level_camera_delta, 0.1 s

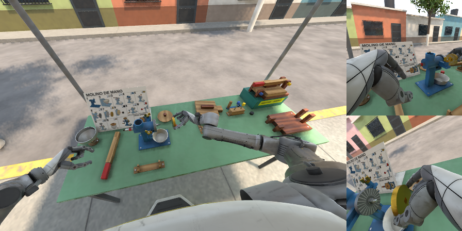R 7 592 459, -84 50 -20, -17 11 98, 49, tips 11 7 134, 16 95 136, 7 48 68, -11 46 60. L -400 547 216, 62 72 30, 6 34 -94, 20, tips 14 -25 134, 17 -76 135, 7 -47 80, -10 -43 71. Base. Head -12 49. Camera 759, 0 75 66, 100 0 0

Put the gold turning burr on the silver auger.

R457491490499500500485t501536495i502466495m500500500r500500500 L500500500500500500501t500500500i500500500m500500500r500500500 E500500
